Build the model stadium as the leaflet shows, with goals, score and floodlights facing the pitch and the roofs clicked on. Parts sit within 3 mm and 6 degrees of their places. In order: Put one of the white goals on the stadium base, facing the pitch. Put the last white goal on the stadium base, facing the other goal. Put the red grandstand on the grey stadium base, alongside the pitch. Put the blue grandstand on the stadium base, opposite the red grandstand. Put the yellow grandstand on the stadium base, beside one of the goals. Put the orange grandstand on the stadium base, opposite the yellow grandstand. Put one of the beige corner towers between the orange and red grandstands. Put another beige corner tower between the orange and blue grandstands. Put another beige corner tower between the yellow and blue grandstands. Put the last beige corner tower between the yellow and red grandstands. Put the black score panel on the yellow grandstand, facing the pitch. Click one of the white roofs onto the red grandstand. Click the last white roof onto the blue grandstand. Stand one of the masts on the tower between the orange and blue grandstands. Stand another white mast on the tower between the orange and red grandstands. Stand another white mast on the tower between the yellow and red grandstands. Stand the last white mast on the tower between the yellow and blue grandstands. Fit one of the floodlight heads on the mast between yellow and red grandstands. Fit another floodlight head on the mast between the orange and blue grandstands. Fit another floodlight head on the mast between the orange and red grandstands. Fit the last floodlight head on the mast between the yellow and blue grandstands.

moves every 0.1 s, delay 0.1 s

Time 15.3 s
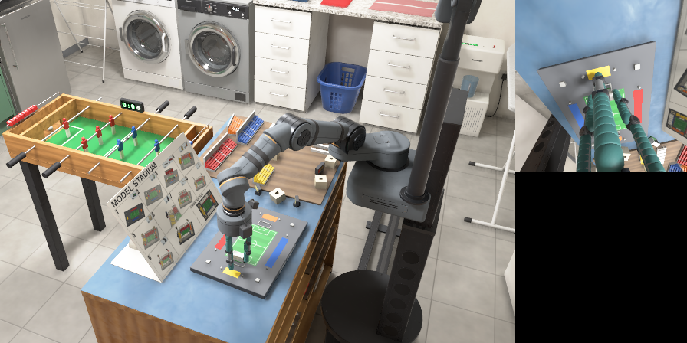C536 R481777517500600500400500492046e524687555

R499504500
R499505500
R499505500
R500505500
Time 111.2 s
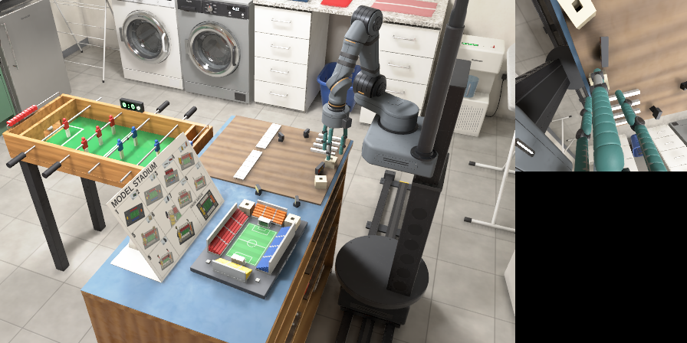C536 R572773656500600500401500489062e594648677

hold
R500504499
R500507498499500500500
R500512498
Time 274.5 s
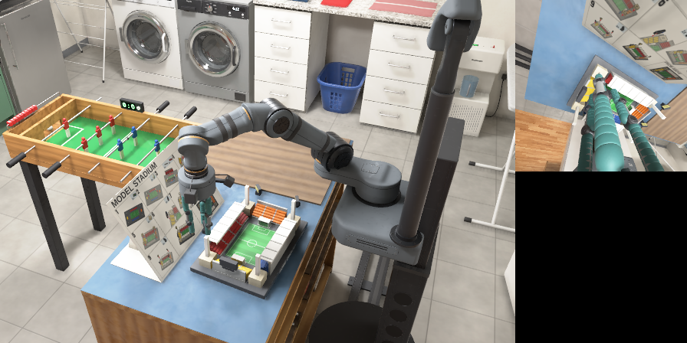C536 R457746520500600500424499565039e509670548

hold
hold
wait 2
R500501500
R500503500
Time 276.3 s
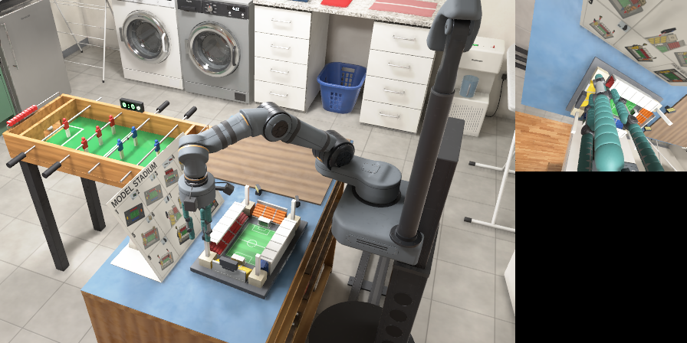C536 R456753520500600501425499566039e508674548

R500503500
hold
hold
R499501500500500500514
R499501500500500500511
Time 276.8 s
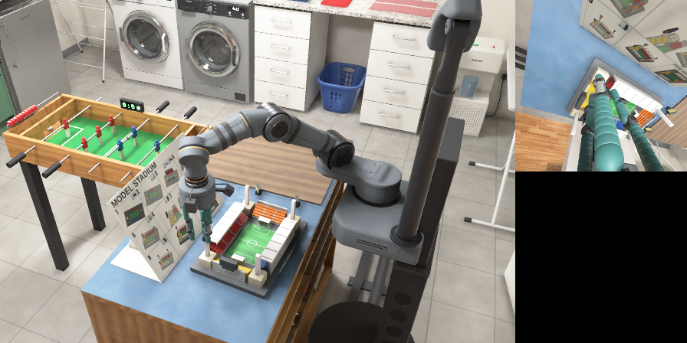C536 R456754520500600501425499566039e508674548

R500500500
hold
hold
R500500500
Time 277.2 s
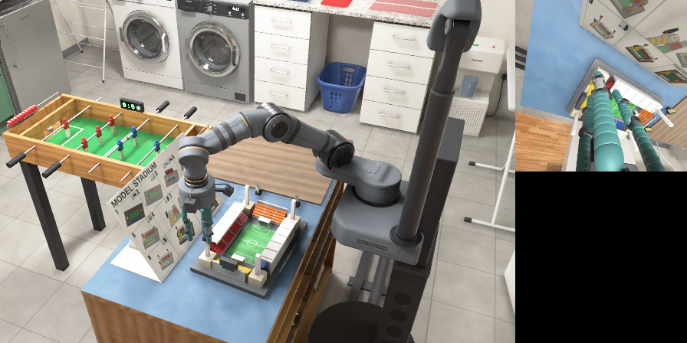C536 R456754520500600501425499566051e508674548

hold
hold
R500494500
R501487500
R503480503
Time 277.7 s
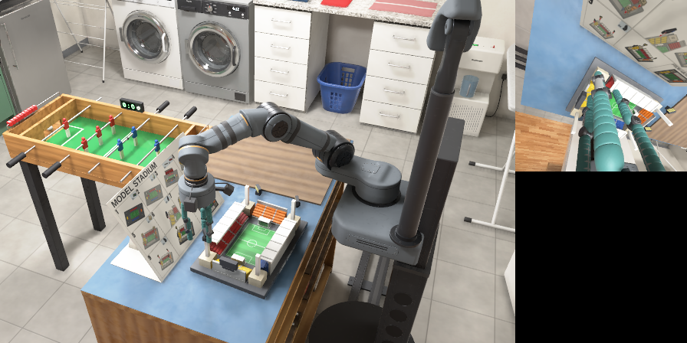C536 R456752521500600500425499566051e508674548

R507478507500501500500
R516485517500504500500
R525496526500505500500
R531505533500506500500
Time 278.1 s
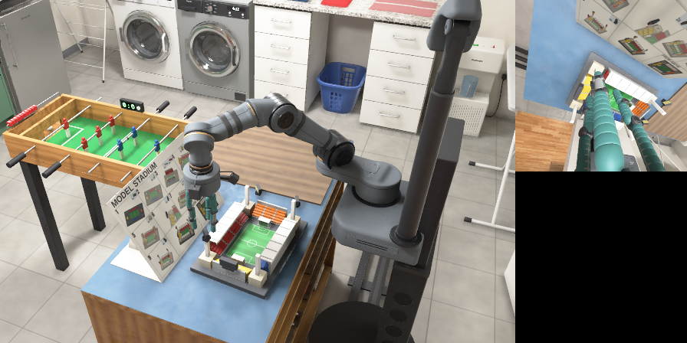C536 R461745525499600500427499569051e512669552

R534511536500506499503
R536514536500506499500
R536514536500505499500
R536513537500505499500
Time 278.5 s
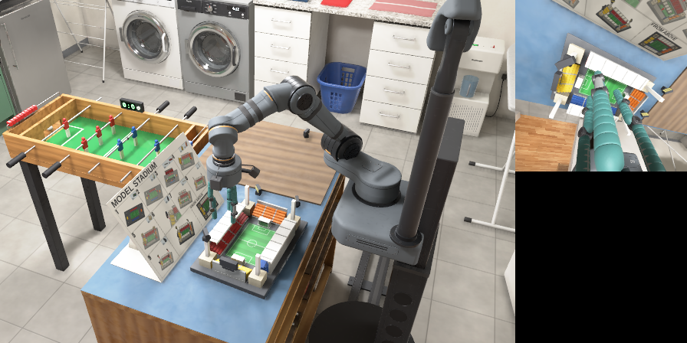C536 R476750540499600500433499575054e525662565

R536513537500505499500
R536513537500504499500e529493525
R536513536500504499500e529494522
R536513537500504499500e528495521
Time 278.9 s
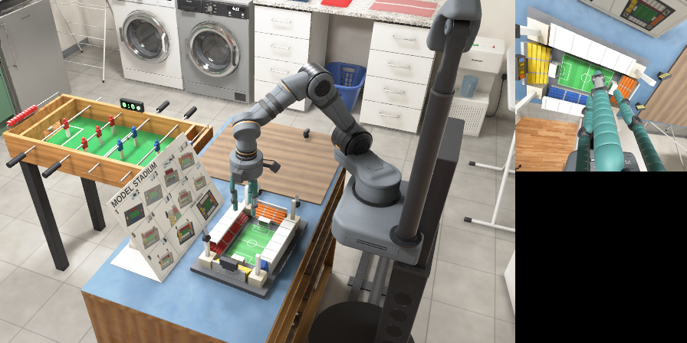C536 R491756556499600500438499579054e539657576

R536513537500504499500
R536512537500504499500
R536512536500504499500
R535513536500503499500
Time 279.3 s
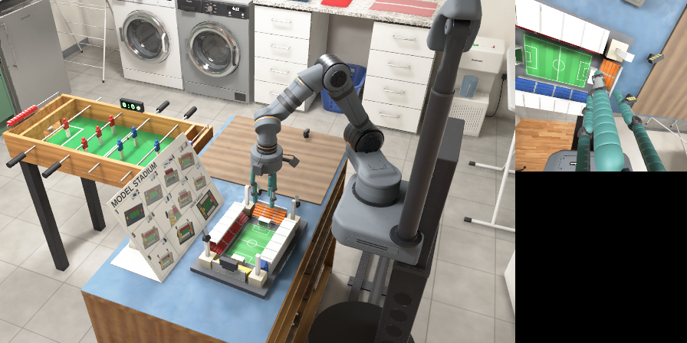C536 R507761572499600500443499582054e552654585

R536513536500503499500
R536513536500504499500
R534514535
R529515530500503499500
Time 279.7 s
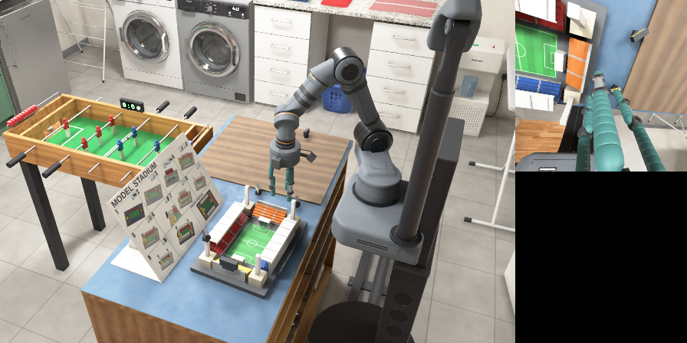C536 R522767587500600500447500585054e563652592

R521515522
R512513513
R505509505
R501504501
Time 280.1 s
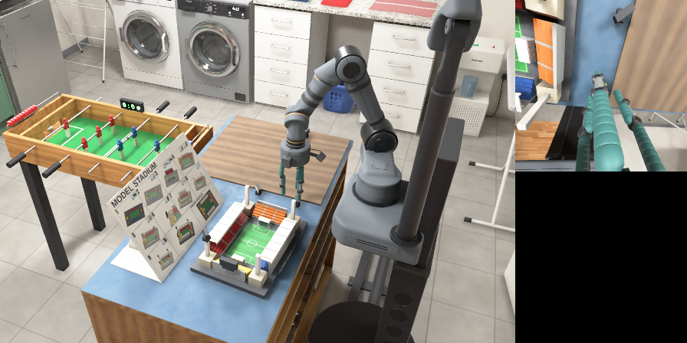C536 R530773595500600499449501586054e566652596

hold
hold
hold
hold
R500502500
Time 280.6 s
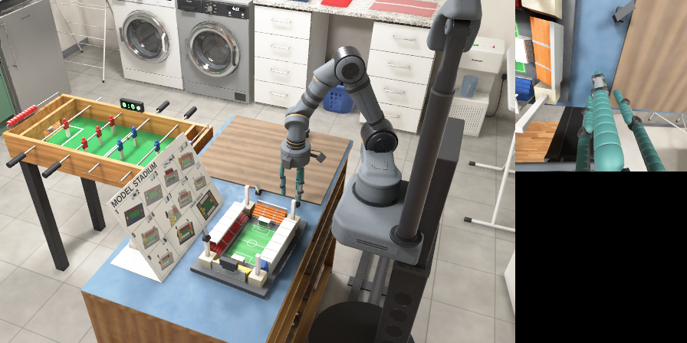C536 R531774596500600500449500586054e566653596

R500506500
R500510500
R500514499
R500515499
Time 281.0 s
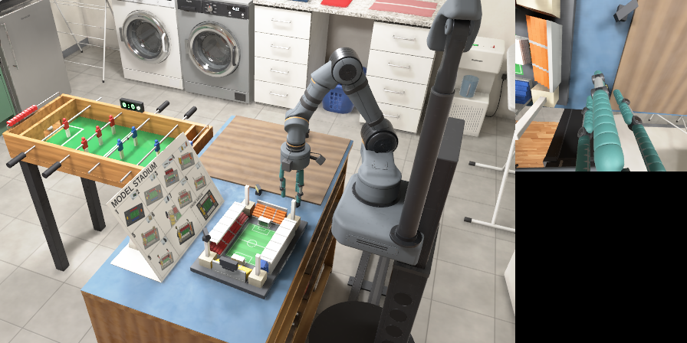C536 R530777596500600500449500586054e564654596

R500515500
R500511500
R500507500
hold
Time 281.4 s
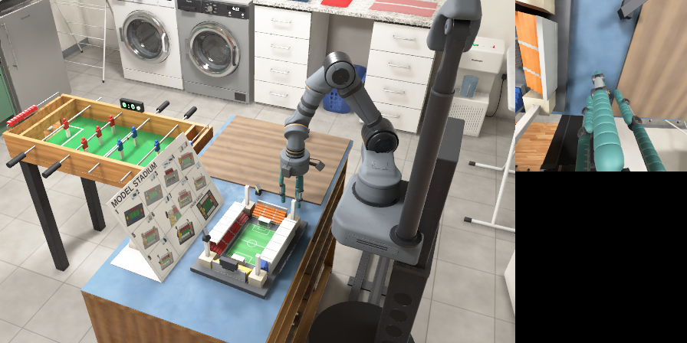C536 R531783595501600500449501586054e559657596

hold
R500500500
R500500500500500501480
hold
hold
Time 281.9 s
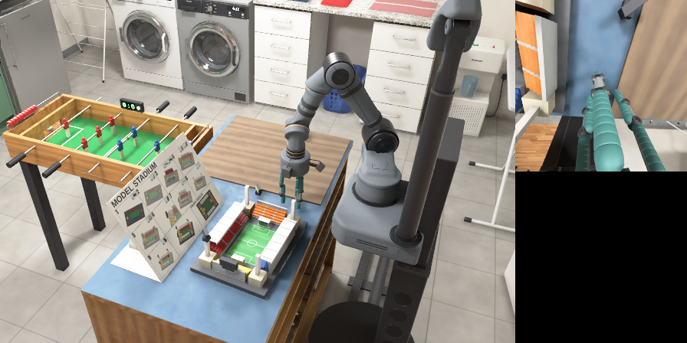C536 R530783595500600500449500586052e559657596

hold
hold
hold
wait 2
R500500500500500500490
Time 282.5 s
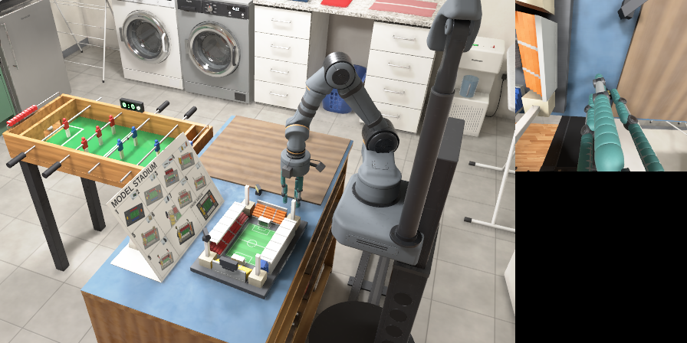C536 R531783595500600500449500586040e559657596

hold
hold
hold
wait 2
R500494499
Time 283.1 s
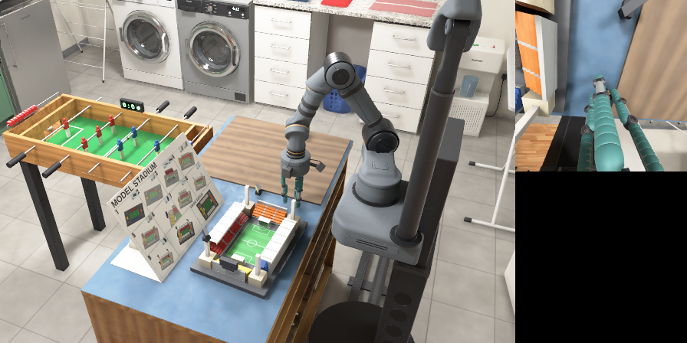C536 R531783595500600500449500586039e559657596

R500486497500499500500
R499476491500497500500
R498468484500495499500
R497463476500493499500
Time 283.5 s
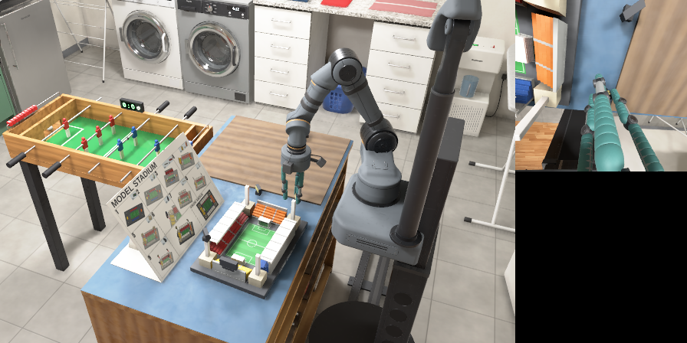C536 R530775593499600500447500585039e563654595

R496461469500491500500
R494461466500490500500
R494462465500490499500
R492464463500489499500
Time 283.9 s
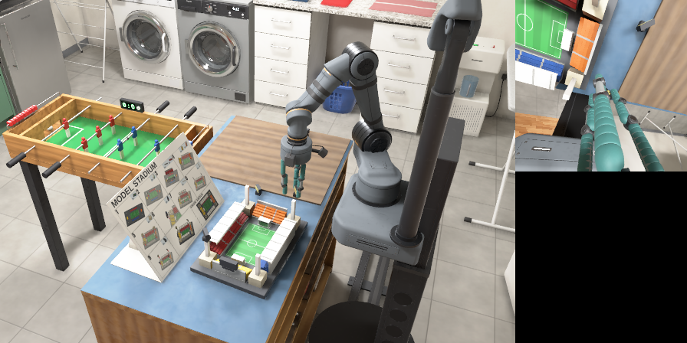C536 R528758580499600500436499577039e573648592

R491467464500489499500
R492476468499491499500
R494486475499494500500
R496496486500496500500
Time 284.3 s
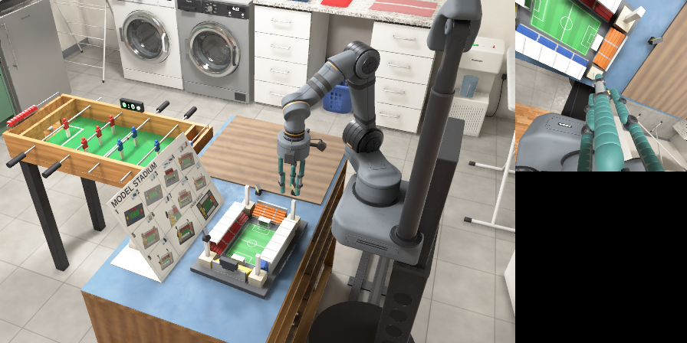C536 R525746566499600500426499567039e573646590

R498502494
hold
hold
hold
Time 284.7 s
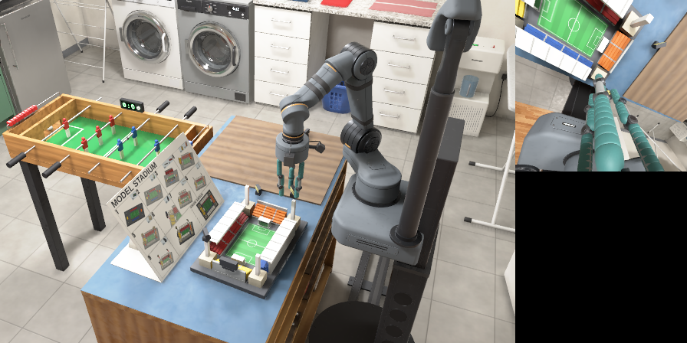C536 R524746563499600500424499565039e571646588

hold
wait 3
R500501500
R500502499
R500504499499499500500
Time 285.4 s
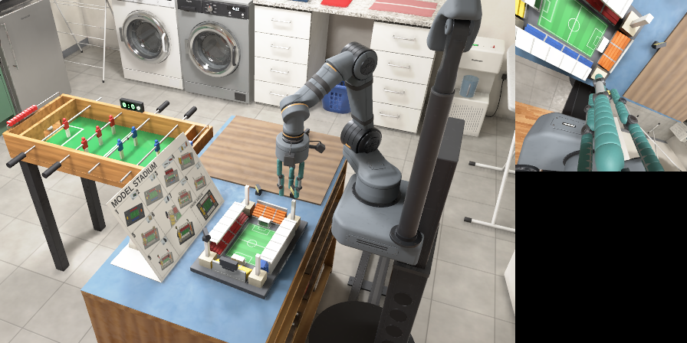C536 R524746563499600500424499566039e571646588

R500505500
R500505500e502503498
R500505500
R501505500
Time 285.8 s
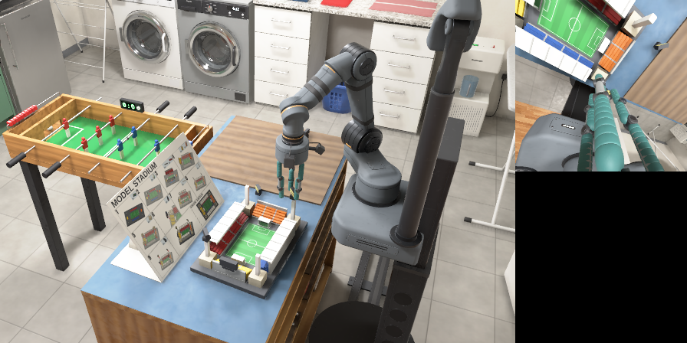C536 R524748563499600500424500565039e571647588

R500505500
R499505500
R500505500
R500505500
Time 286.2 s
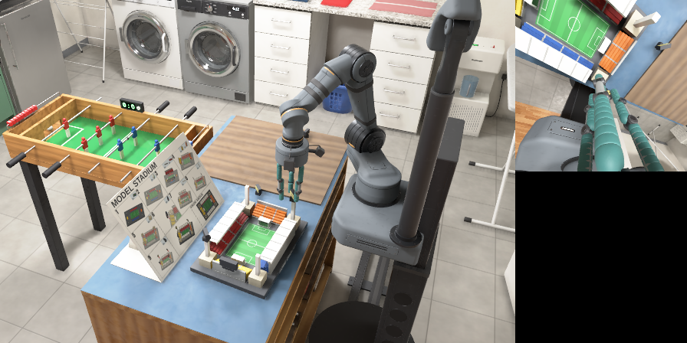C536 R524750563499600499424500565039e570648587

R500500500
hold
hold
hold
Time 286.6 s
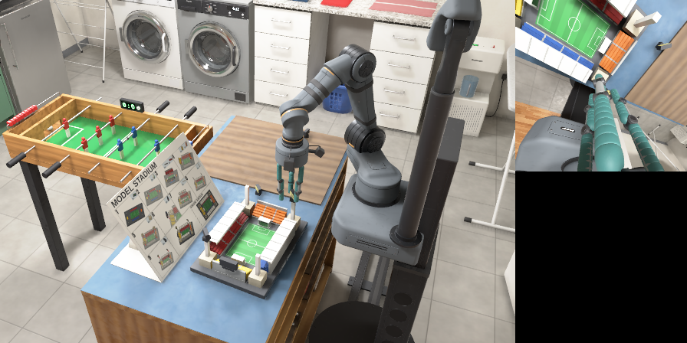C536 R524751563499600499424500565039e570648587

hold
hold
hold
R500502500
R500504500
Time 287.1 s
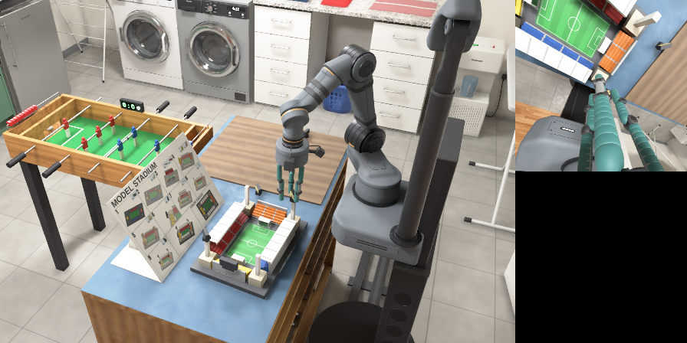C536 R524751563499600499424500565039e570648587

R500505500
R500505500
R500505500
hold
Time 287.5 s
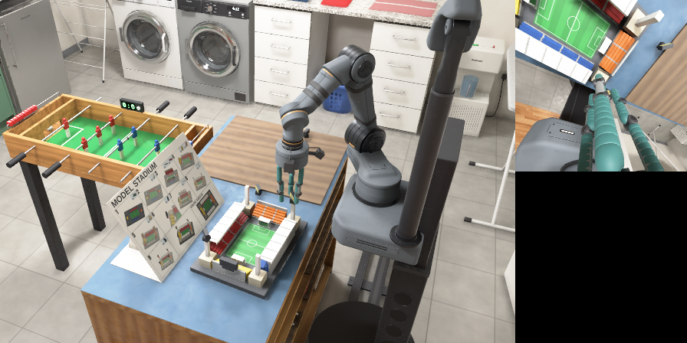C536 R524752563499600499424500565039e569648587

R500501500
hold
hold
R500500500500500500514
R500500500500500500511
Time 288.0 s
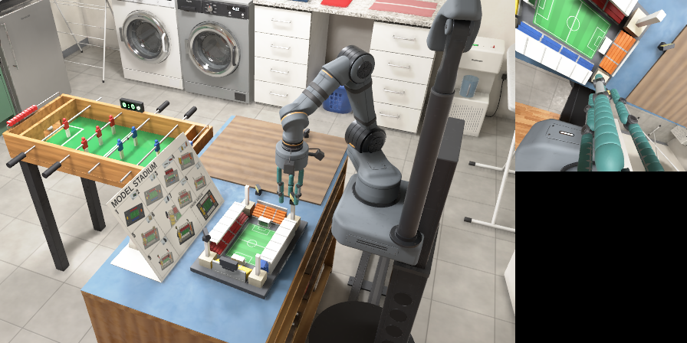C536 R524753563499600499424500565039e569648587

hold
hold
hold
hold
R500494500
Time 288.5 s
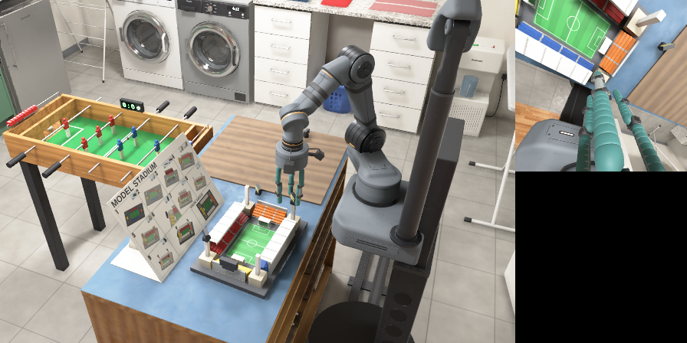C536 R524753563499600499424500565051e569648587

R500486501
R501477504500501500500
R501473509500502500500
R503478522500506500500
